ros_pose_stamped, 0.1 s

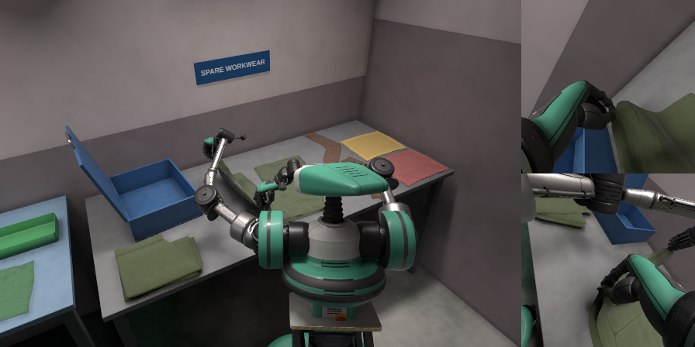R 367 243 114, -7 9 -99, 25 97 7, 1, tips 13 40 124, 21 52 126, 5 59 124, -13 51 122, -28 53 109. L 709 507 161, 7 29 -96, -86 -47 -21, 0, tips 16 -41 124, 22 -55 125, 3 -47 126, -12 -47 122, -27 -49 110. Base. Camera -735 160 1003, 83 7 -55, 5 -100 -4
right_pose: {position: {x: 0.3667, y: 0.2428, z: 0.1140}, orientation: {x: -0.125, y: -0.990, z: -0.042, w: 0.041}}
right_gripper: {position: 0.0007}
right_thumb: {thumb_x: 0.0130, thumb_y: 0.0400, thumb_z: 0.1238}
right_index: {index_x: 0.0208, index_y: 0.0518, index_z: 0.1261}
right_middle: {middle_x: 0.0045, middle_y: 0.0595, middle_z: 0.1236}
right_ring: {ring_x: -0.0129, ring_y: 0.0512, ring_z: 0.1219}
right_little: {little_x: -0.0279, little_y: 0.0527, little_z: 0.1091}
left_pose: {position: {x: 0.7090, y: 0.5071, z: 0.1609}, orientation: {x: -0.857, y: 0.494, z: 0.040, w: 0.144}}
left_gripper: {position: 0.0000}
left_thumb: {thumb_x: 0.0161, thumb_y: -0.0410, thumb_z: 0.1239}
left_index: {index_x: 0.0225, index_y: -0.0546, index_z: 0.1250}
left_middle: {middle_x: 0.0028, middle_y: -0.0475, middle_z: 0.1257}
left_ring: {ring_x: -0.0124, ring_y: -0.0471, ring_z: 0.1219}
left_little: {little_x: -0.0272, little_y: -0.0493, little_z: 0.1096}
base: {forward: 0.0000, left: 0.0000, turn_left: 0.000}

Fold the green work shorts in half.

right_pose: {position: {x: 0.3664, y: 0.2426, z: 0.1140}, orientation: {x: -0.125, y: -0.990, z: -0.042, w: 0.041}}
right_gripper: {position: 0.0000}
right_thumb: {thumb_x: 0.0189, thumb_y: 0.0707, thumb_z: 0.1082}
right_index: {index_x: 0.0191, index_y: 0.0299, index_z: 0.1158}
right_middle: {middle_x: 0.0047, middle_y: 0.0565, middle_z: 0.1221}
right_ring: {ring_x: -0.0128, ring_y: 0.0506, ring_z: 0.1217}
right_little: {little_x: -0.0277, little_y: 0.0534, little_z: 0.1091}
left_pose: {position: {x: 0.7091, y: 0.5071, z: 0.1609}, orientation: {x: -0.857, y: 0.494, z: 0.040, w: 0.144}}
left_thumb: {thumb_x: 0.0193, thumb_y: -0.0713, thumb_z: 0.1079}
left_index: {index_x: 0.0200, index_y: -0.0393, index_z: 0.1181}
left_middle: {middle_x: 0.0048, middle_y: -0.0380, middle_z: 0.1196}
left_ring: {ring_x: -0.0124, ring_y: -0.0470, ring_z: 0.1219}
left_little: {little_x: -0.0271, little_y: -0.0492, little_z: 0.1096}
base: {forward: 0.0010, left: -0.0010, turn_left: -0.005}
